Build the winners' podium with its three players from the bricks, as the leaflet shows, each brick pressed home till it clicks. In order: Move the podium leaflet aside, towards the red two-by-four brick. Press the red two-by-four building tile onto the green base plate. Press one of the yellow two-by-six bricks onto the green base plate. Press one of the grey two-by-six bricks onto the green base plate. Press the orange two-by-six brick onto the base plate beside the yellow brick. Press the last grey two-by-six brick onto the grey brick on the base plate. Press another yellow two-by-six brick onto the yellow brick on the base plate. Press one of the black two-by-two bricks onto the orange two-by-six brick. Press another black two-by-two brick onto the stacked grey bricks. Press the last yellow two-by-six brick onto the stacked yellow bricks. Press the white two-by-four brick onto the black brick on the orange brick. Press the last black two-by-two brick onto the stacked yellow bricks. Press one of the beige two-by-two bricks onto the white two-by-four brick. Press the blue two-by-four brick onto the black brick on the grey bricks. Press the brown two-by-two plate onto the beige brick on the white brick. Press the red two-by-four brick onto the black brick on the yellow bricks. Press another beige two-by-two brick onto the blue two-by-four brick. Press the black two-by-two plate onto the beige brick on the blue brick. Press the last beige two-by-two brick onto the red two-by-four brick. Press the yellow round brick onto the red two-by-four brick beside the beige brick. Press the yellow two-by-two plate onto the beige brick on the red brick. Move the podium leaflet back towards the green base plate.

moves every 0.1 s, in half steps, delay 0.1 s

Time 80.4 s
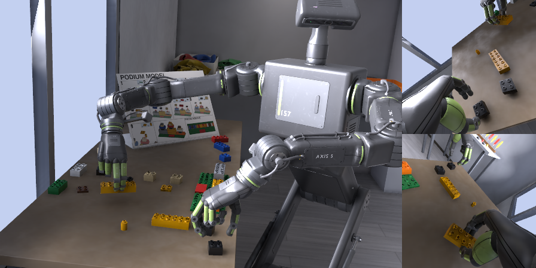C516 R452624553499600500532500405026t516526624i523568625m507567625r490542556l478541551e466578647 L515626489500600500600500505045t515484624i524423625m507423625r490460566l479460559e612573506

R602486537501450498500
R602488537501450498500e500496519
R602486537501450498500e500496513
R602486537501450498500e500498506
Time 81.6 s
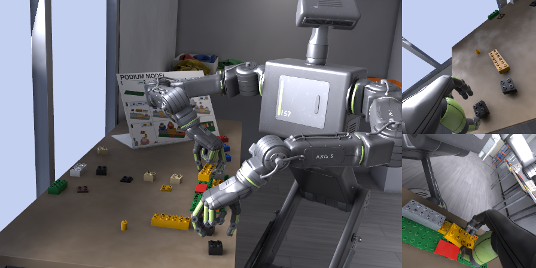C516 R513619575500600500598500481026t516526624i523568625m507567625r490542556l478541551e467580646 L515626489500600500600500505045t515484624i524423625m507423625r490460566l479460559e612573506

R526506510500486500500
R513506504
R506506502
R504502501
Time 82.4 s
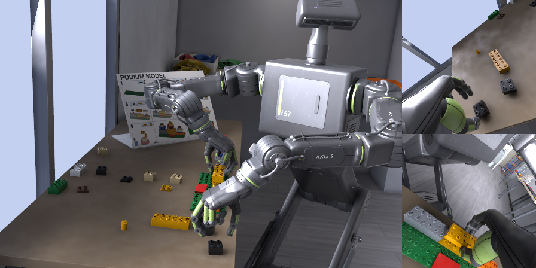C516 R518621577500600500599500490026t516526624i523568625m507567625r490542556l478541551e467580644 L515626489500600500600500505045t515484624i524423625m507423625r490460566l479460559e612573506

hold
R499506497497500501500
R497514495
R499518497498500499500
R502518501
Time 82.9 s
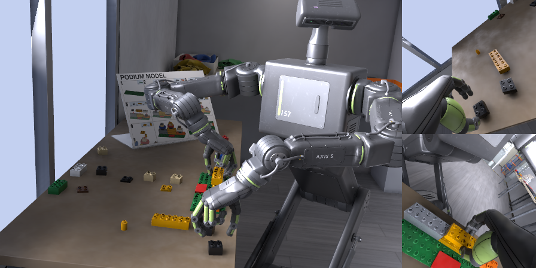C516 R517623576500600499599500490026t516526624i523568625m507567625r490542556l478541551e467581645 L515626489500600500600500505045t515484624i524423625m507423625r490460566l479460559e612573506

R501514503
R501510503
R501508503
R501506503
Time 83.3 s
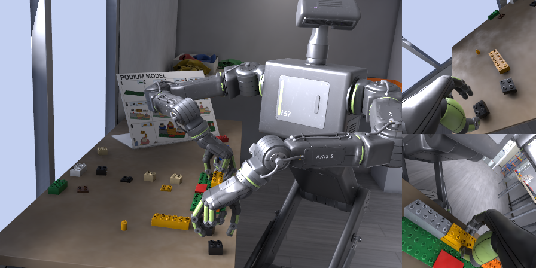C516 R517626577500600499599500490026t516526624i523568625m507567625r490542556l478541551e467582645 L515626489500600500600500505045t515484624i524423625m507423625r490460566l479460559e612573506

R502502501
R502502501
Rt502517495i500493498m499490496r500501500l500501499
hold
hold
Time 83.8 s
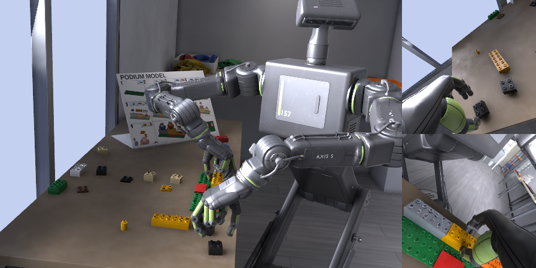C516 R517627577500600498599500490026t516526624i524567625m506567625r490543556l478542551e467582645 L515626489500600500600500505045t515484624i524423625m507423625r490460566l479460559e612573506

R502498501
R504498501499498502500
hold
R504500501
hold
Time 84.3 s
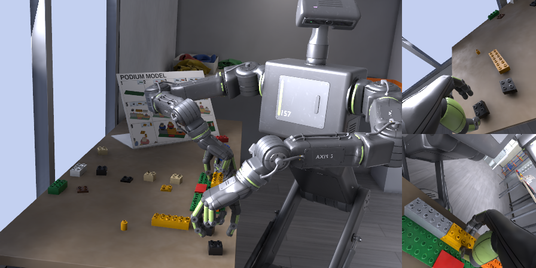C516 R517627577499600498600501491026t516525624i524567625m506567625r490543556l478542551e467582645 L515626489500600500600500505045t515484624i524423625m507423625r490460566l479460559e612573506

R502500501
hold
hold
R503500499
R503498499500502500500
R504500499
hold
R502502501
hold
R502502501
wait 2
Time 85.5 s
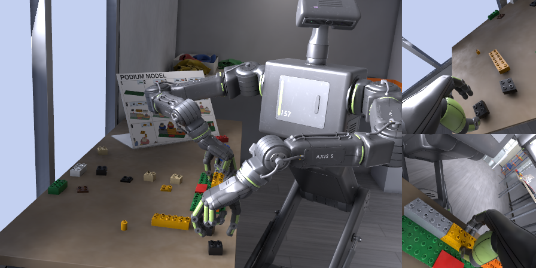C516 R518627576499600498600501490026t516525624i524567625m506567625r490543556l478542551e467583645 L515626489500600500600500505045t515484624i524423625m507423625r490460566l479460559e612573506

R503500499
hold
R503500499500502500500
R503502499
hold
R502502501
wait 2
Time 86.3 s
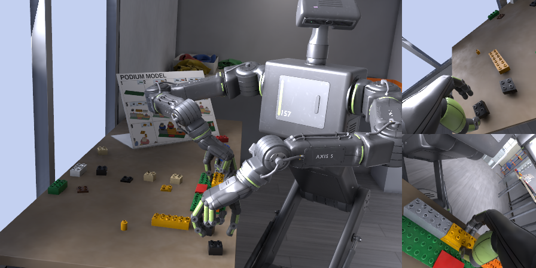C516 R518627576499600498599500490026t516525624i524567624m506567625r490543556l478542551e467583645 L515626489500600500600500505045t515484624i524423625m507423625r490460566l479460559e612573506

R502504501t502527491i499490498m499487495l500500501
R502506501t503533487i498487496m499484493
R500514500t503534487i498486496m499483493
R500522500l501500500
R497528501i498484496
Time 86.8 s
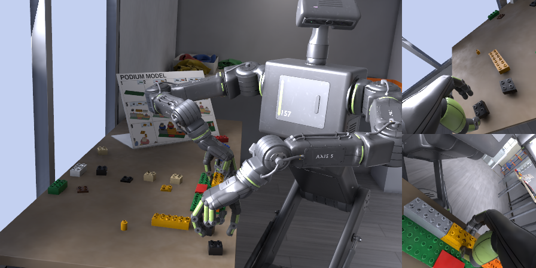C516 R518627576499600498599500489025t516526624i524567624m506566624r490543556l478542551e467583645 L515626489500600500600500505045t515484624i524423625m507423625r490460566l479460559e612573506

R496534501
R495536503
R493538502
R493536502502500501500
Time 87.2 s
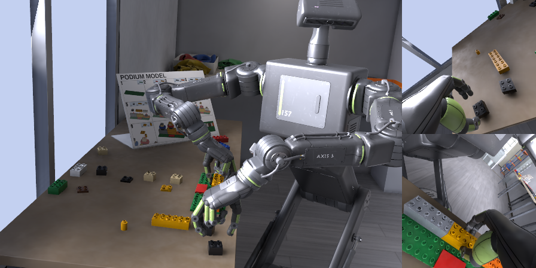C516 R517629576500600497599500490025t516527624i524567625m506567624r490543556l478542551e468584645 L515626489500600500600500505045t515484624i524423625m507423625r490460566l479460559e612573506

hold
hold
R499514502t502529490i498486496m499486496 L499516502t500497500i500501500m500501500
R504502501t501521493i498490497m500490497 L501532504t501492499i500504500m500504499r500500498l500500499
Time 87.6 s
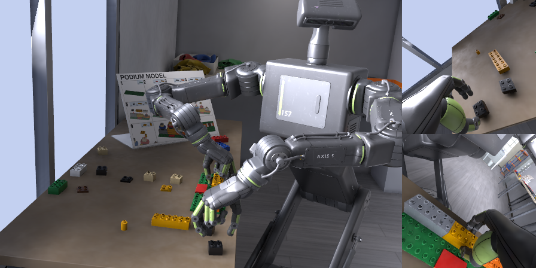C516 R518630576500600497599500490025t516526624i524567625m506567624r490543556l478542551e468584645 L515627489500600500600500505045t515483624i524423625m507423625r490460566l479460559e612573506

R504500501t500507498i499497499m500496499 L501540504t500497500i500501500m500502500r500500499l500501500
R504500501t500499500i500501500m500501500 L503534503t500501500r500500501
R504498501t500498500i501503500m500503500 L504522501i500499500r500500501l500500501
R502494501t500496500i501505500m500505500 L504510501t500496500i500505500m500505500
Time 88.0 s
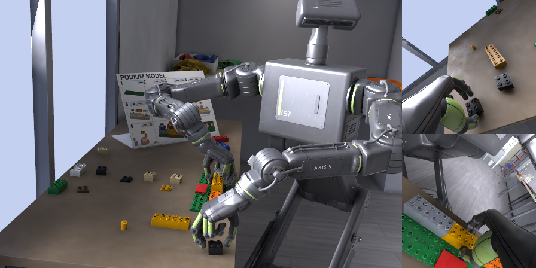C516 R518629576500600498599500490030t516524624i524569625m506568624r490543556l478542551e468584645 L515635490500600500600500505041t515481624i524425625m507425625r490460566l479461559e612577507

R499476502t500494500i500507500m500508500r500499502l501498502 L502504501t500496500i500505500
R492458504500504500500t500493500i499506500m500508501r500497504l500499503 L501502503t500495500i500505500m500505500
R465450512500516500500t500495500i499504500m500504501r500498506l501498506 Lt500496500i500505500m500505500
R437454520500528500500r500499504l500499504 Li500505500m500505500
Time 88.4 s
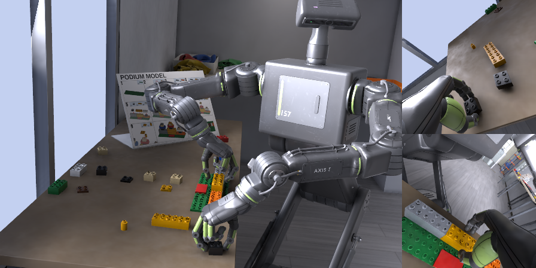C516 R514622577500600498599500485044t516517624i524576625m506577625r490540560l478540554e467581648 L515636490500600500600500505030t515476624i524431625m506431625r490460566l479461560e612578507

R416472526502536501500 Lt500501500i500505500m500502500
R407492529502540501500r500500502l500500502 Lt500495499i499501499m500501499
R402502530502542501500m500501500r500500502e509468576 Lt501487497i499503499m500504498r500500497l500500498
R402502530500542500500r500500502 L503494499t502479494i499506498m499507497
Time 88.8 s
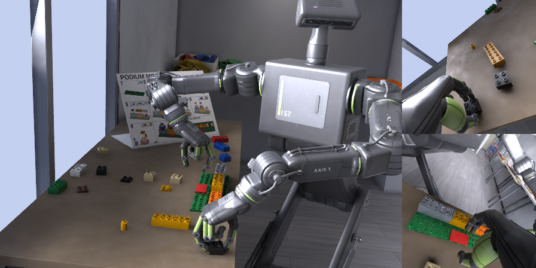C516 R495619583499600499590500457045t516516624i524576625m506576625r490540564l478540558e468574665 L515636490500600500600500505028t515475624i523432625m507432625r490460566l479461559e612578507

R404502530500542500500r500500502l500500501 L502476501t502480495i499509498m499509497r500500497l501500497
R404504530502542501500r500500502 L502456507i499510498m499510497r500500497
R404502530502542501500l501500501 L504442528500502500500r500500497l501499498e505464491
R404502530501542503500 L504438554501504498500t501482495i499510497r500500497l501500498
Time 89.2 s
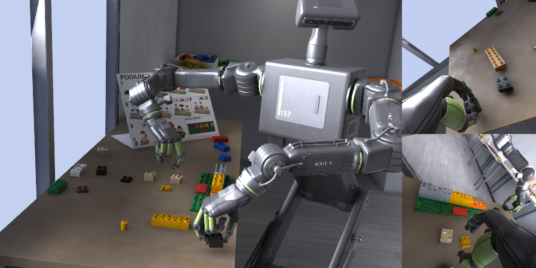C516 R473620590500600500573500431045t516516624i524576625m506577625r490540566l478540559e471569676 L515628492500600500600500505026t515474624i524432625m506433625r490460562l479460556e613574506

R404502530499542502500 L505456577501506498500r500500497l500500498
R405502528500542500500 L506480592500508500500
R402502530502542501500 L504492600500508500500r500499497l500500498
R405502528502540501500 L503496602500508500500
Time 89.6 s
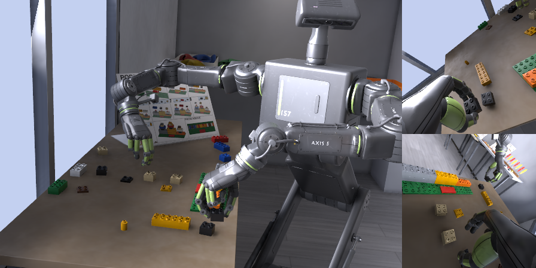C516 R452621596500600500548500412046t516516624i524576625m506577625r490540566l479540559e473567681 L515622511500600499600500500026t515474624i524433625m506433625r490460559l479460554e615570505

R404502530499540502500 L503500602500508500500
R405502528499542502500 L505500604503508499500r499499499l500499499e482498505
R416504526501538503500 L505498602503508499500e475496507
R433506520502530501500 L504498598500506500500e472498508
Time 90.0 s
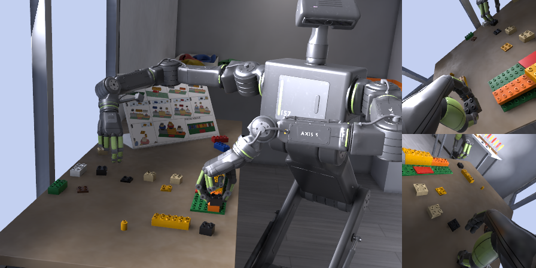C516 R432622603500600500520500402046t516516624i524576625m506577625r490540566l479540559e473567681 L515622533500600500600500494026t515474624i524433625m506433625r490459557l479460552e611569506

R456510513499520502500 L505500590500506500500r500499499l500499499e470500509
R475510507499512502500 L504502579500506500500
R491506503 L504506560
L503508543502504501500
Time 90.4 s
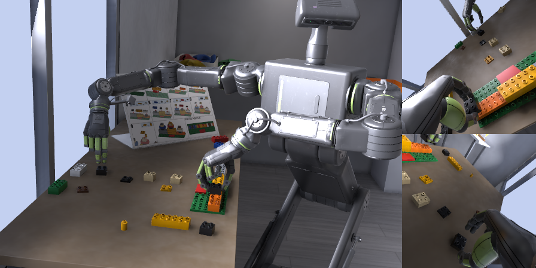C516 R425624605500600500509500400046t516516624i524576625m506577625r490540566l479540559e472568679 L515623550500600499600500491026t515474624i524433625m506433625r490458556l478459551e605570508

L503508524
L503508511
hold
L502502501
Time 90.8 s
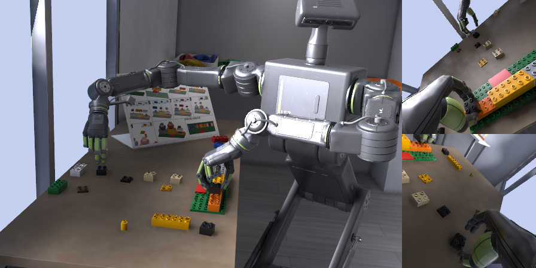C516 R425624605500600500510500400046t516516624i524576625m506577625r490540566l479540559e472568679 L515625553500600500599500489026t515474624i524433625m506433625r490458556l478459551e604572508

hold
L502498501
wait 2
L504506499498502499500
L506512495497504501500
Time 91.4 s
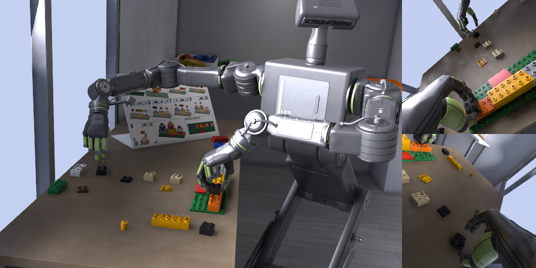C516 R425624605500600500510500400046t516516624i524576625m506577625r490540566l479540559e472568680 L515625553500600500599500489026t515474624i524433625m506433625r490458556l478459551e604572509

L505512497
L504508499
L502506501
L502506501
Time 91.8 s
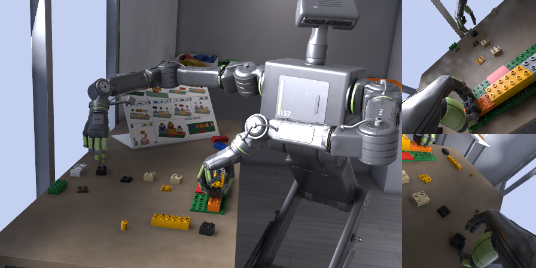C516 R425624605500600500510500400046t516516624i524576625m506577625r490540566l479540559e472568680 L516628552500600499599500488026t515474624i524433625m506433625r490458556l478459551e605574508

hold
hold
L504506501t501478493i499511497m500510496r500499500
L502512501t501476492m500511495
L503518499i499512497
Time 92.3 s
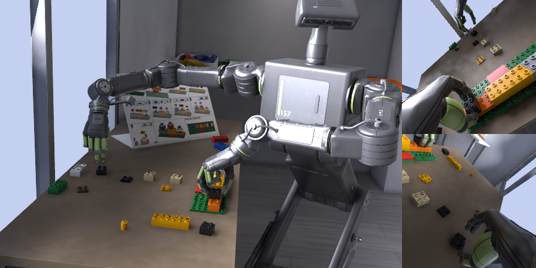C516 R425624605500600500510500400046t516516624i524576625m506577625r490540566l479540559e472568679 L516629552499600499599501488026t515474624i524433625m506433625r490457556l478459551e605574509

R502498501 L504526499m500511496
hold
L504520499501500498500t503475492
hold
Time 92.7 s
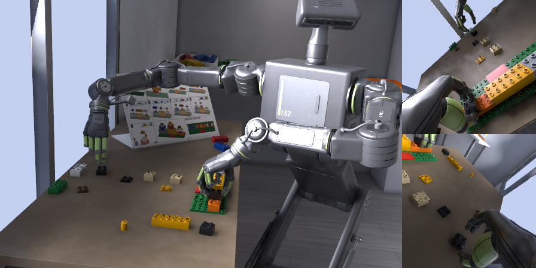C516 R425624605500600500510500400046t516516624i524576625m506577625r490540566l479540559e472568679 L516630552499600500599501488026t515474624i524434625m507434624r490457556l478459551e605575509

hold
R501516496t500503500i500499500m500499500 L504510501t502477493i498510497m499510497
R502532494500502500500t500509500i500496500m500496500r500500498l500500499 L504502501t502483496i499508498m499508498
R502538494t500504500i500498500m500498500r500500499l500499500 L504500501t500494499i500503499m500503499
R503530497t500509499i500495500m500495499r500500498l500500498 L504500501t500501500i501499500m501499500
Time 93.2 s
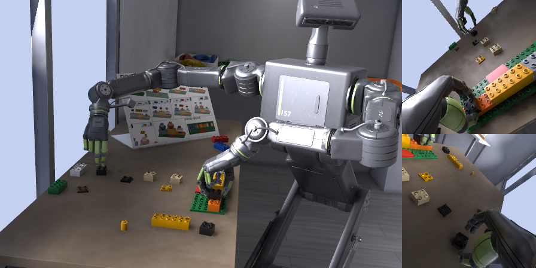C516 R425629604500600500509500400038t516521624i524574625m506575625r490540565l479540559e472569679 L516629552499600500599501488026t515475624i524433625m506433625r490457556l478459551e605575509

R504520499t499496500i500502500m500501500r500500501l500500501 L504498501t500503500i500497500m501497500
R504510499t499502500i500496500m500496500 L504494499t500505500i500495500m500495500
R502504501t499501501i500496500m500496501 L503474497500498500500t500506500i500493500m500493500r500502503l500501501
R502502501i500496500 L501454492500492500500t500506500i500493500m499494500r500503504l501503503e497470497
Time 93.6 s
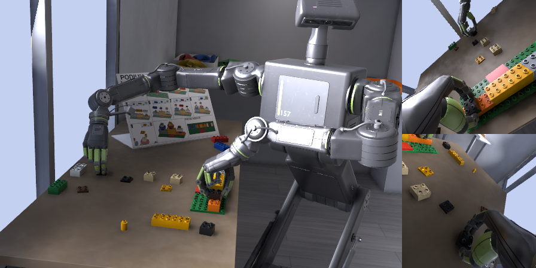C516 R425633604500600500509500400035t515522624i524572625m506572625r490540566l479539559e472570678 L516629552500600500599500488035t515479624i524429625m507429625r490457556l478459551e605574508

Rt500503500i500496500m500496500 L496450472500472500500m500496500r500502506l501502505e497468497
Rt500499500i500496500m500495500 L491462449500454500500e499478497
Rt500501500i500501500m500499500 L488480438500444500500r500500503
Rt501509498i500498499m500497498r500500499l500500499 L487492437500442500500r500500502l500500502
